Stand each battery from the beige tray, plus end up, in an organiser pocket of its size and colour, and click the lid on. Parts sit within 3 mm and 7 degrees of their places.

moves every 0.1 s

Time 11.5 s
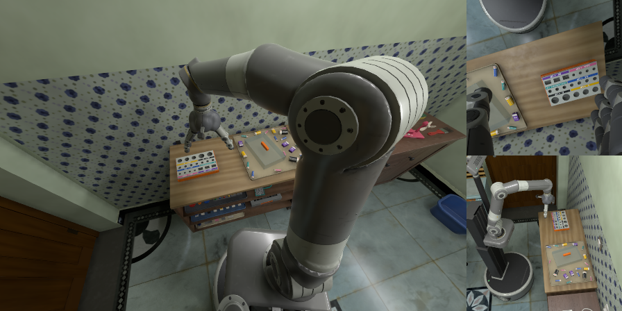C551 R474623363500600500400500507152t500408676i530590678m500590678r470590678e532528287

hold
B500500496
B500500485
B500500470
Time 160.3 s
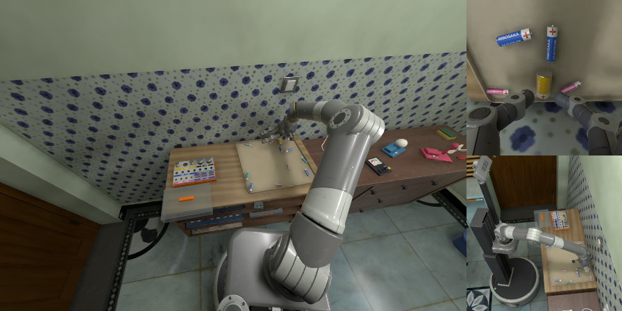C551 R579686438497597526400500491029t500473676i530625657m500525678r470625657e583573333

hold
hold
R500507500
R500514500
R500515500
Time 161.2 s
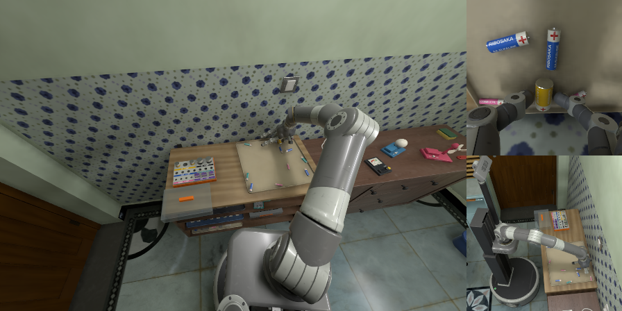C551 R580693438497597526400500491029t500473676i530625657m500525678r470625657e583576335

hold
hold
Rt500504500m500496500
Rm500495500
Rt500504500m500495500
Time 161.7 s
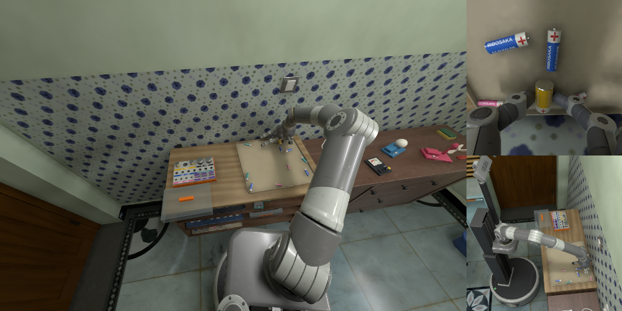C551 R580694438497597526400500491024t500475676i530625657m500523678r470625657e583577335

Rt500501500m500495500
Rt500502499i500498502m500496498r500498502
Ri500494505r500496504
Rt500504499i500493506m500496498
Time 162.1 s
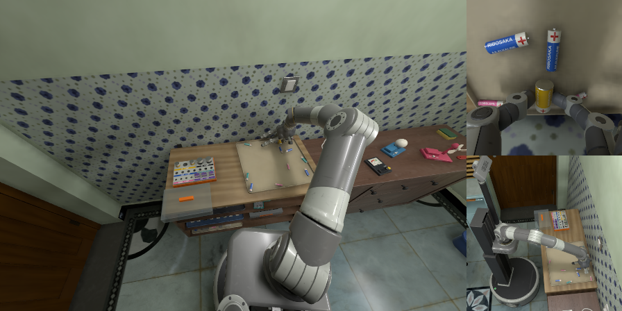C551 R580694438497597526400500491023t500475676i530623659m500521678r470623659e583577335

Rm500496499r500496503
Ri500495504r500497502
Ri500496503r500497502
Rr500495504
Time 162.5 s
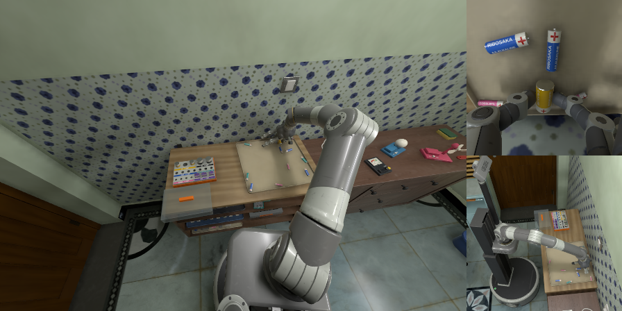C551 R580694438497597526400500491022t500476676i530616664m500522678r470618662e583577335

R499497499i500497502r500495504
R497487496
R493477490
R484478476
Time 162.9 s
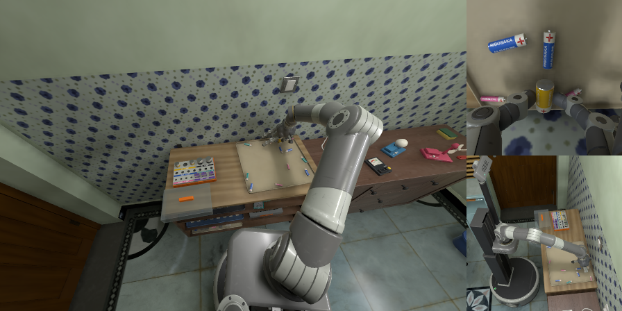C551 R578689435497597526400500491022t500476676i530613666m500522678r470614666e582572332

R475487464
R471498460
R473507464
R483515477
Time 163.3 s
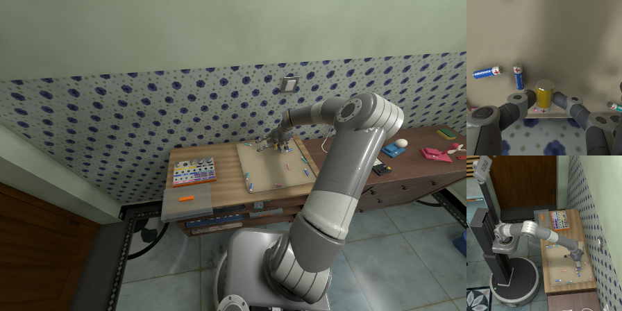C551 R567687420498596526400500491022t500476676i530613666m500522678r470614666e578559325

R493517490
R499515497
R500510500
R500504500
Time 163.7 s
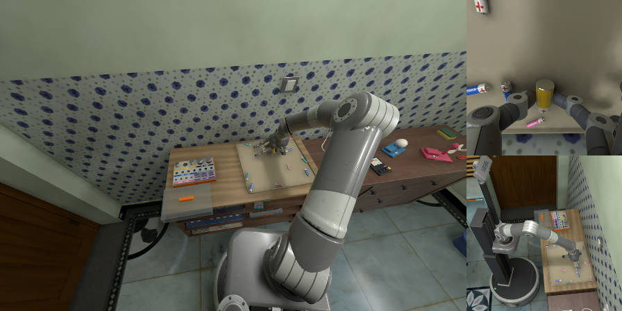C551 R565694417497597526400500491022t500476676i530613666m500522678r470614666e577561327

R500501500
hold
hold
Rt500501500m500498500
Rt500501500m500499500
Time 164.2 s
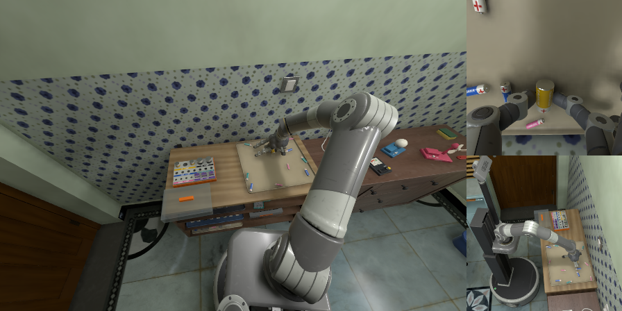C551 R565694417497597526400500491023t500476676i530613666m500522678r470614666e577561327

Rt500498500m500501500
Rt500497500m500503500
hold
Ri500501499r500501499
Ri500506496r500506496
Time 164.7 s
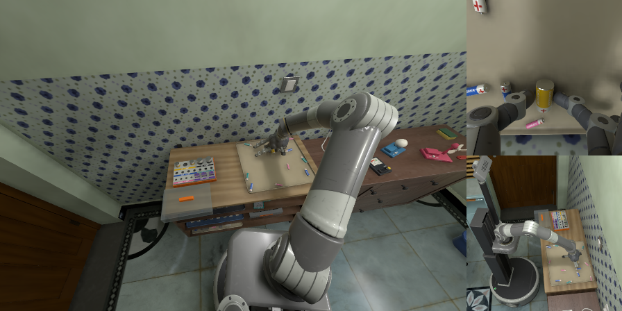C551 R565694417497597526400500491028t500473676i530613666m500525679r470613666e577561327

Ri500508494r500508493
R500495500i500508494r500508493
R500485500i500504496r500506495
R500479503496500499500i500505496
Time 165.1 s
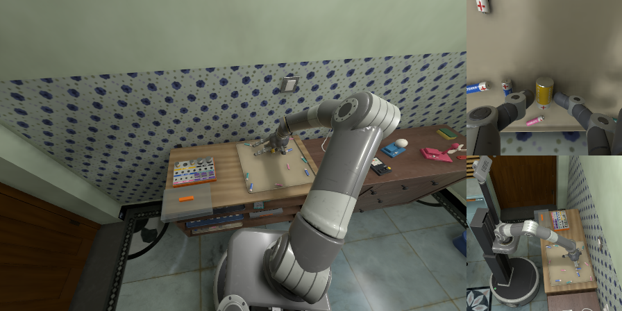C551 R565691417497597526400500491029t500473676i530621661m500525679r470623659e577559325

R500480507490500499500i500505496
R498486510486500499500
R498491510485500499500
R499498508487500499500i500501499
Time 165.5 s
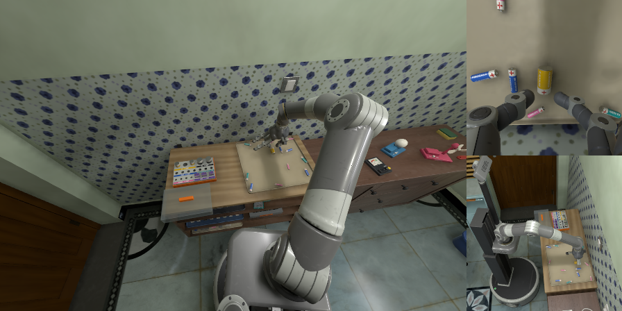C551 R565684420499600508400500491029t500473676i530625657m500525679r470624657e574564331

R499506505492500499500r500500499
R499509502496500499500
Rr500501499
hold
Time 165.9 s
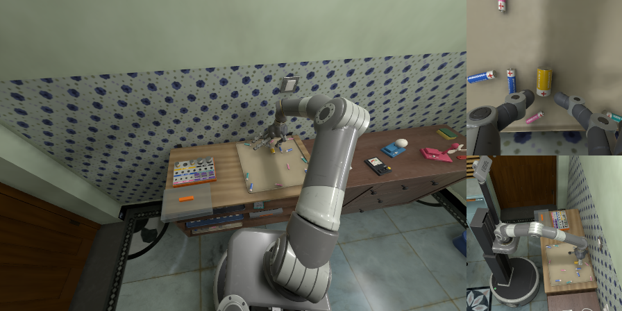C551 R564687421500600500400500490029t500473676i530625657m500525679r470624657e572569335

hold
hold
R500508500
R500515500
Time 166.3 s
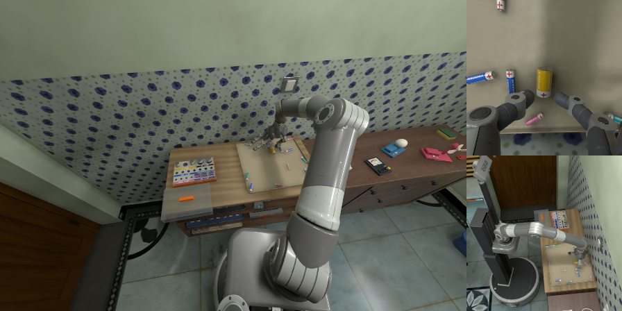C551 R564689421500600500400500491029t500473676i530625657m500525679r470625657e572570336

R500515501
R500510501
R500509500
R501508499
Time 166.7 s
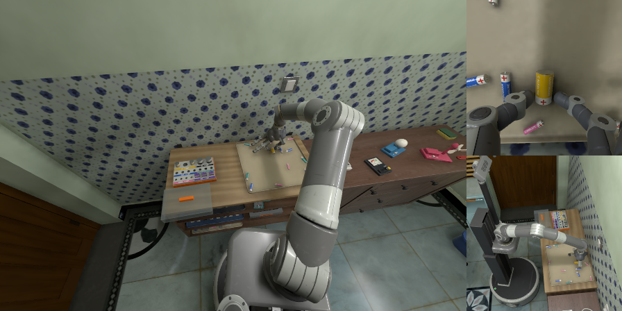C551 R564694421500600500400500490029t500473676i530625657m500525679r470625657e573573338

R501504500
hold
R500500500t500504500m500495500
Rt500505500m500494500
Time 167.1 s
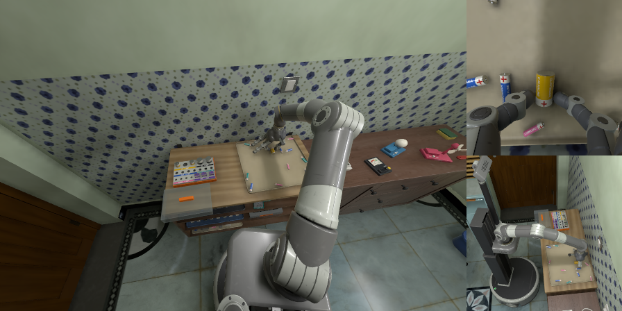C551 R565695421500600500400500490028t500474676i530625657m500524678r470625657e573573338

Rt500505500m500494500
Rt500501500m500498499
R500500500t500501499i500497502m500496498r500497502
R500497499i500496503r500495504
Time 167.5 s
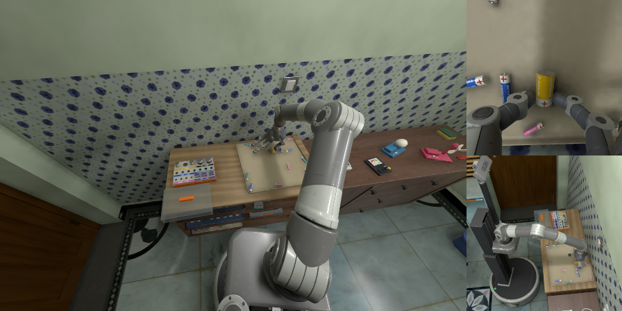C551 R564694421500600500400500490023t500476676i530623658m500522678r470623658e573573338

R500493499i500495504r500495504
R500490499m500497499
R500489499i500497503r500497503
R500490498501501500500
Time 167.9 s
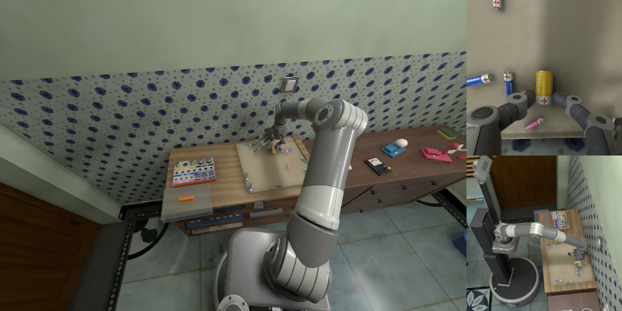C551 R565691421500600500400500491023t500475676i530619661m500521678r470619661e573571336

R500491496503501500500
R501494493509500501500e511482482
R501497491515499501500
R502497490517500502500
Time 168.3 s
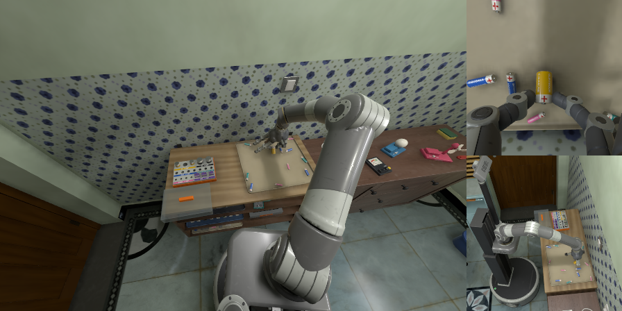C551 R565688418499599517400501491023t500475676i530618663m500521678r470618663e576563329

R500498490517500502500
R500500490517500502500
R501500490515500502500
R501500491503500500500
